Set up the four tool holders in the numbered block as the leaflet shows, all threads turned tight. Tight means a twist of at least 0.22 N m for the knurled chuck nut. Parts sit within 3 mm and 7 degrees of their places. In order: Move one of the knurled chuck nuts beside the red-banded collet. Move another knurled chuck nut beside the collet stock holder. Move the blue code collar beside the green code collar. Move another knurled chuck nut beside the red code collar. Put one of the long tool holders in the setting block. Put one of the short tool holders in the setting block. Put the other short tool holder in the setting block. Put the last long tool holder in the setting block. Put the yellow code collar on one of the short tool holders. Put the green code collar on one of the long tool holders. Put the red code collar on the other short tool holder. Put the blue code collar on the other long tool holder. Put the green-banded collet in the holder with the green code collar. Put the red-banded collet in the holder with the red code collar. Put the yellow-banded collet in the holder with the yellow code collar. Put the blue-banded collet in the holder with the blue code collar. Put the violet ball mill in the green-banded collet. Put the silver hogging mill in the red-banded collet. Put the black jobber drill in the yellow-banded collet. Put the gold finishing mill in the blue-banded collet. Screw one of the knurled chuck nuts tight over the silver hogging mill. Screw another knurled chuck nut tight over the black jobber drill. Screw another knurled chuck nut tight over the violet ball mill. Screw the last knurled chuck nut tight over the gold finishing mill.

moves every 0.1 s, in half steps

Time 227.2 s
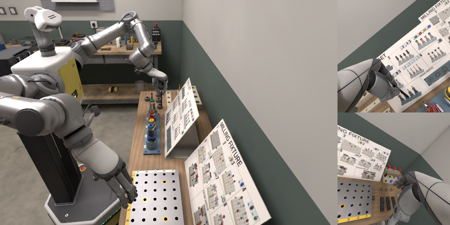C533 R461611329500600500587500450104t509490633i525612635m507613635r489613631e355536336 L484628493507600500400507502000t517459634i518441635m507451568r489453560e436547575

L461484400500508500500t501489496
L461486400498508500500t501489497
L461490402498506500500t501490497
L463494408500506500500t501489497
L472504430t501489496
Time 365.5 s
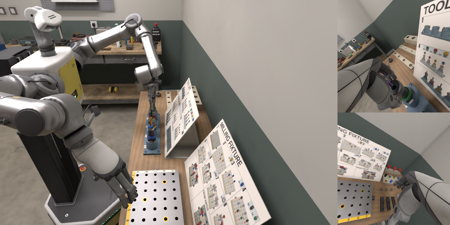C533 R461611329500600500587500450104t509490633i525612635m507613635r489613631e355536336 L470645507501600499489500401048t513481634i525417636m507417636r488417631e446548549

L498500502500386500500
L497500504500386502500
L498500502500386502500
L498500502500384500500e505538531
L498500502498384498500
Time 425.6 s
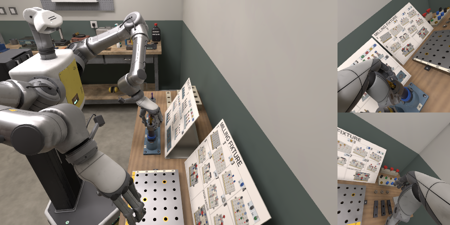C533 R468611318500600500587500450104t509490633i525612635m507613635r489613631e362536325 L474645441500600500404500528034t514475634i525425635m507424636r489430631e452543521

L497498504500594502500t502477494e497502564
L497498504498574502500t502477494e494496535
L498498502498562502500t502478494
L498498500498554502500t502477494e517558556
L500498502498534502500t502477494
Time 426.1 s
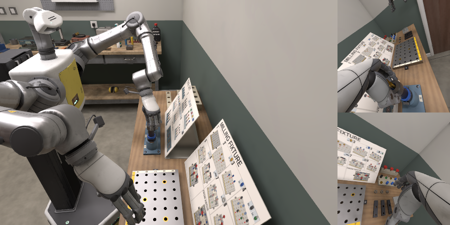C533 R468611318500600500587500450104t509490633i525612635m507613635r489613631e362536325 L474645441500600501448499585034t514474634i525424635m507424636r489430631e452546534

Lt502480495i498512497
L498498500t501483496i498511498m500507498
Lt501483496
Lt502482496
Lt502480495i499512497
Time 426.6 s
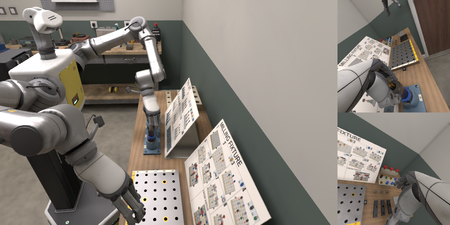C533 R468611318500600500587500450104t509490633i525612635m507613635r489613631e362536325 L474645441500600500457500590034t514475634i525425636m507424636r489430631e453551538

Lt501490498i499506499m500504499
L498498502500498500500t500499500i500499500m500499500
Lt500501500r500499500
L498498502500498500500i500499500m500499500
L498498502500492500500t500500499i500499500m500499500r500498500
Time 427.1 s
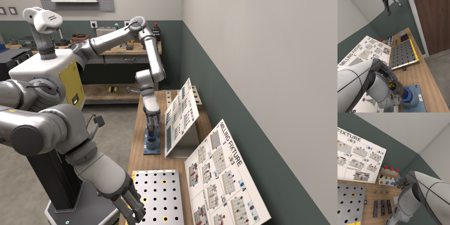C533 R468611318500600500587500450104t509490633i525612635m507613635r489613631e362536325 L474645441499600500456500590038t514477635i525423636m507423636r489429631e453550537

L498498502500484498500t500501500i500499500m500499500r500498500
L496498501500470498500t499504500i500495500m500495500r500494500e491462460
L494498501500452500500t499505500i500494500m500494500r500489500
L496498501500440500500
L498498502500434498500t500501500i500498500r500494500
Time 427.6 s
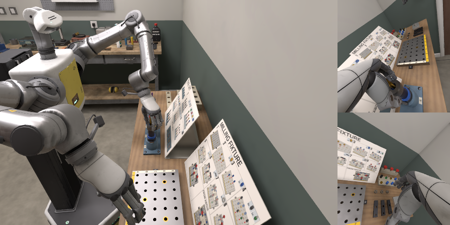C533 R468611318500600500587500450104t509490633i525612635m507613635r489613631e362536325 L474645441499600500429499571049t513482634i525417636m507417636r489419631e451542528

L500498500500418498500e501498435
L500498500500398498500
L498498500502386498500
L496498499502384500500e496510394
L496498501502384500500
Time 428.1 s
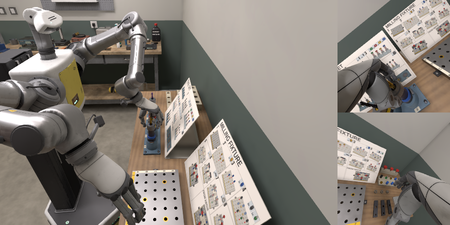C533 R468611318500600500587500450104t509490633i525612635m507613635r489613631e362536325 L474645441499600499401499489049t513482634i525417636m507417636r489417631e451542508

L495498503502384498500
L495500503502384500500
L495500503502384500500
L496500501502386500500
L496500501502386500500
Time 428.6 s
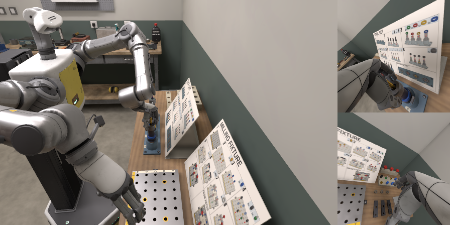C533 R468611318500600500587500450104t509490633i525612635m507613635r489613631e362536325 L474645441501600499450500413049t513482634i525417636m507417636r489417631e451553491

L496500501500384502500
L495500503498384502500
L497500504498386502500
L498500502500386502500e514554513
L496500501500386502500
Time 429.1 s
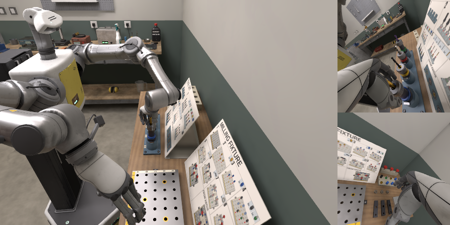C533 R468611318500600500587500450104t509490633i525612635m507613635r489613631e362536325 L474645441501600500558500419049t513482634i525417636m507417636r489417631e455568490

L496500501500384500500
L497500504498386500500
L497500504498386500500
L497500504496384499500
L497498504496384501500
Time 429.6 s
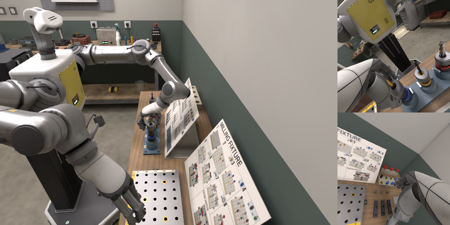C533 R468611318500600500587500450104t509490633i525612635m507613635r489613631e362536325 L474645441501600502600499498049t513482634i525417636m507417636r489417631e460574510

L495496503496384501500
L496496501496384499500
L496496501496384499500
L498496502496384499500
L498496502496384499500
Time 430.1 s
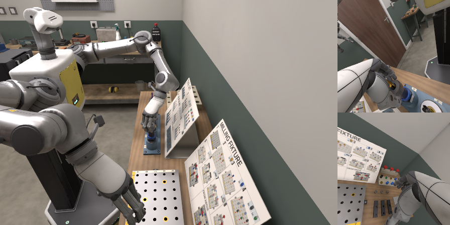C533 R468611318500600500587500450104t509490633i525612635m507613635r489613631e362536325 L474645441500600502542498591049t513482634i525417636m507417636r489417631e458566536

L496496501496390497500
L496496501496428497500
L496496501496470497500
hold
hold
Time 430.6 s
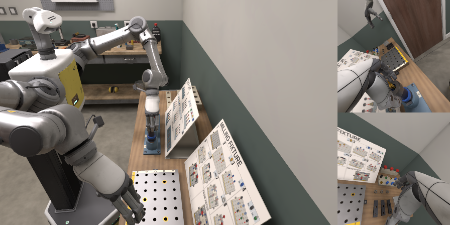C533 R468611318500600500587500450104t509490633i525612635m507613635r489613631e362536325 L474645441500600501489499599049t513482634i525417636m507416636r489417631e453551537

L499498504498502500500t500497500i500503500m500502500r500501500
L498496502500504500500t501494500i500506500m500506500r500505500
L496496499500504500500t501494500i500506500m500509500r500508500
L496498499500512500500t501495500i500506500m500506500
L498500502500548500500t500500499i500506500m500506500r500505500
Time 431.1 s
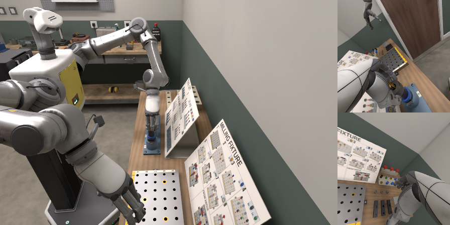C533 R468611318500600500587500450104t509490633i525612635m507613635r489613631e362536325 L474645441500600500494500600038t514478635i525423636m507424636r489424631e454553538

L500500502500590500500t501491498i500505499m499502499r500505500
L499500504500612500500t501482496i499508498m499504498
L498500502500616502500t502476494i498512496m500505497
L498500500500616502500t501479495i498513496m500507498
L496500499500616500500t501479495i498515496m500509498r500502500
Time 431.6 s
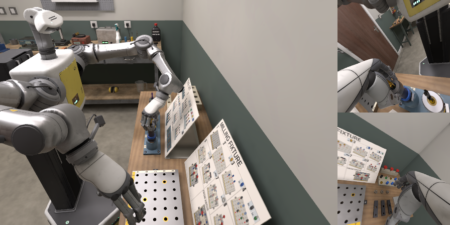C533 R468611318500600500587500450104t509490633i525612635m507613635r489613631e362536325 L474645441500600500577500564034t515474634i525424635m506424635r489429631e460574529

L496498499502616498500t501479495
L496498499502616498500t501479494
L498498500502616500500t501478494m500508497
L498498500502618500500t501478494
L496498499502618498500t501479494i499515496
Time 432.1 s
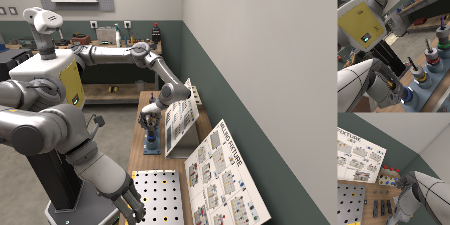C533 R468611318500600500587500450104t509490633i525612635m507613635r489613631e362536325 L474645441499600499597500477034t515474634i525424635m506425636r489431631e459576501

L496498499503616496500t501479494
L496498501503616496500t501479494e476452439
L496498501502618498500t500479494
L496498501502618498500t500479495
L498496502502616498500t500479495
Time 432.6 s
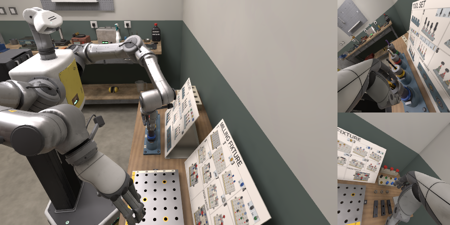C533 R468611318500600500587500450104t509490633i525612635m507613635r489613631e362536325 L474645441500600499528499404033t515474634i526425635m506425635r489431631e454563490

L498498502500616498500t500479495
L498498502500618498500t500479495
L498498502500616500500t500478495
L498498502500616500500t500478494
L498498502500614500500t500478494e496454558
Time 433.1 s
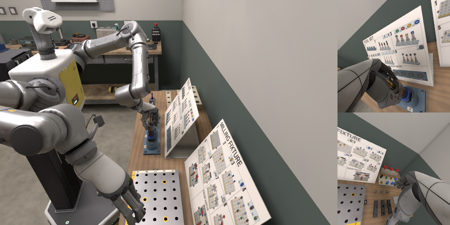C533 R468611318500600500587500450104t509490633i525612635m507613635r489613631e362536325 L474646441499600499423499436033t514475634i525425635m506425635r489431631e452549498

L498498502500614498500t500478494
L498498502500614498500t500478494
L498498502500614500500t500478494
L498498502500614500500t500478494
L497498504498612500500t499478494e500502593
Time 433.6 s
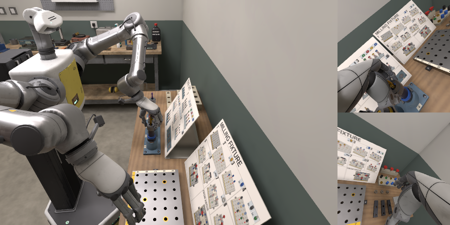C533 R468611318500600500587500450104t509490633i525612635m507613635r489613631e362536325 L474646441500600501406499534033t514475634i525425635m506425635r489431631e452544520

L497498504498592502500t499478494
L498498502498570502500t499479494e496498536
L498500502500560502500t499479494
L498498502498552502500t499479494
L500498502498532500500t499479494
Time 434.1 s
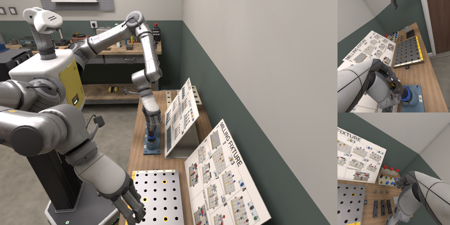C533 R468611318500600500587500450104t509490633i525612635m507613635r489613631e362536325 L474645441500600501448499585033t514475634i526425635m506425635r489431631e452545532

L500498502498512500500t499478494
Lt499479494
Lt499479494m501508497
Lt499478494
Lt499479495i498513497m501507498
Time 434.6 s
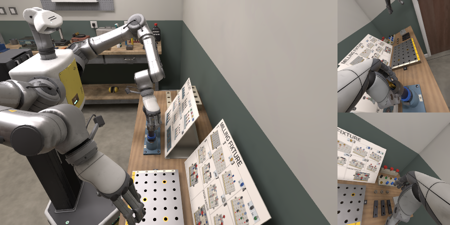C533 R468611318500600500587500450104t509490633i525612635m507613635r489613631e362536325 L474645441500600500453500588034t514475634i526425635m507425635r489431631e453547535

Lt499490498i499506499m500503499
L498498502500498500500t500501500i499500500m499500500
Li500499500m499500500r500499500
L498498502500498500500m500499500
L498498502498492500500t500500499i500499500m500499500r500498500e495482483
L498498502498484500500t500501500i500499500m500498500r500498500e490466466
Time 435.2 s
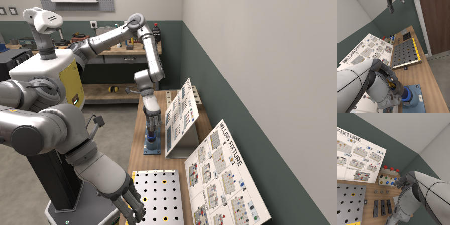C533 R468611318500600500587500450104t509490633i525612635m507613635r489613631e362536325 L474645441499600500450500586038t514477634i526423636m506423635r489429631e452545533

L496498501502466500500t499504500i500494500m500495500r500494500e491468460
L496498501502448500500t499505501m500494500r500490500
L498498502500434498500t499503500i499496500r500490500
L500498502500424498500r500493500
L498498502500406498500
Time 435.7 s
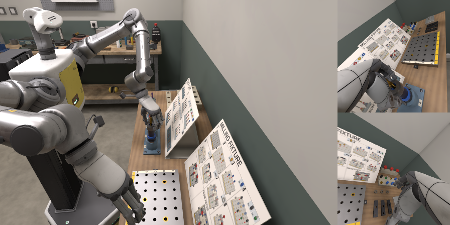C533 R468611318500600500587500450104t509490633i525612635m507613635r489613631e362536325 L474646441499600499416499554048t513482634i525417636m506417636r489418631e450540523

L498498500502392498500
L498498500502386498500
L496498499502386498500e494516395
L496498501502384498500
L497498504502384498500
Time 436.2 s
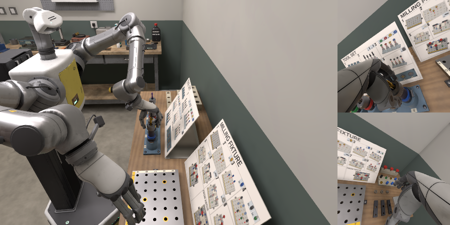C533 R468611318500600500587500450104t509490633i525612635m507613635r489613631e362536325 L474645441500600499405499468048t513482634i525417636m506417636r489417631e450543500

L497498504502384500500
L495500503502386500500
L496500501500386502500
L496500501500386502500
L498500502500386502500
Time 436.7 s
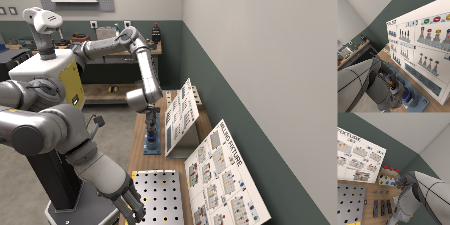C533 R468611318500600500587500450104t509490633i525612635m507613635r489613631e362536325 L474645441501600499491499400048t513482634i525417636m506417636r489417631e452557489

L497500504500386500500
L495500503500386500500e517560509
L495500503500386502500
L498500502498386502500
L497500504498386500500
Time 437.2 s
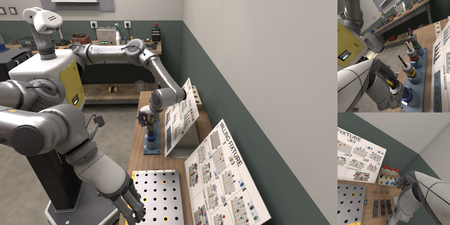C533 R468611318500600500587500450104t509490633i525612635m507613635r489613631e362536325 L474645441501600501581500441048t513482634i525417636m506417636r489417631e456571494

L497498504498386500500e521522577
L497498504498386502500
L497498504498386502500
L498498502496384499500
L498498502496386499500
